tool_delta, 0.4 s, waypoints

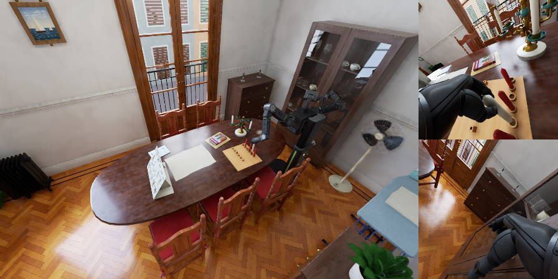R 1538 1153 2126, 0 100 0, -52 0 85, 81, tips 13 -10 103, 18 89 104, 3 90 105, -11 90 102, -24 88 86. L 546 1315 1447, 8 98 15, 88 0 -47, 13, tips 13 -27 105, 20 -54 105, 5 -52 106, -8 -34 48, -18 -34 44. Base. Camera 1497, 2 66 75, 100 -3 0

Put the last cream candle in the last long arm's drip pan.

R499500500 L521500386500500500487t501485495i499507497m500508496r500498499l500500500 B500500500
